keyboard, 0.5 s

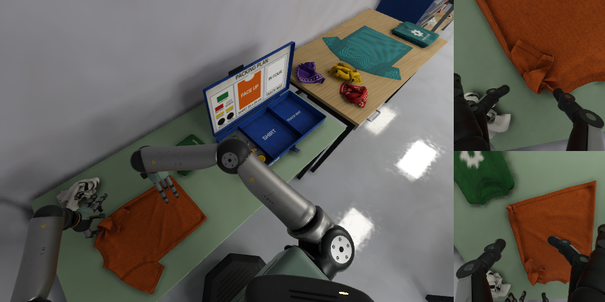R -264 850 366, -3 100 7, 53 7 -84, 70, tips 0 -49 146, 23 103 129, 0 38 147, -23 102 130. L -538 938 209, 5 98 21, 8 20 -98, 72, tips 0 49 145, 23 -103 129, 0 -41 147, -23 -102 130. Base. Camera 1053, 2 85 52, 100 -3 0

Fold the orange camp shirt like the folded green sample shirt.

R> a6 f37 w25 i2 q3 j2 x22 thumb 0 9 -1 index 0 -2 2 middle 0 -14 -2 ring 0 -1 0 L> d14 f5 s8 k3 e15 j3 x17 thumb 0 -4 1 index 0 0 1 ring 0 -1 -1
